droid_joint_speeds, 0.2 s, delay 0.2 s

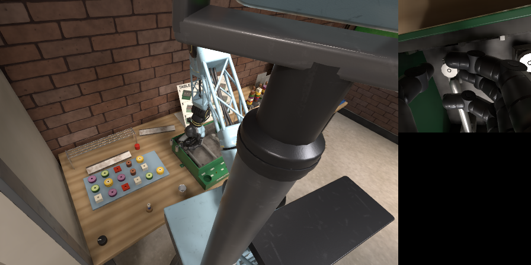R joints 0 47 -15 117 50 28 36, 616 -69 51, 0 18 -98, -6 -98 -18, 37, tips 0 -59 176, 30 -15 154, 0 1 172, -30 -19 145. Torso joints 595. Base. Camera -126 310 947, 63 -37 -68, -43 -90 9

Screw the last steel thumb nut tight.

[0.00, 0.00, 0.00, 0.00, 0.00, 0.00, 0.00, 0.85, 0.000, 0.062, 0.000, 0.000, 0.000, 0.000, 0.000, -0.037, -0.026, 0.000, 0.000, 0.000, 0.000, 0.000, 0.000, 0.00]
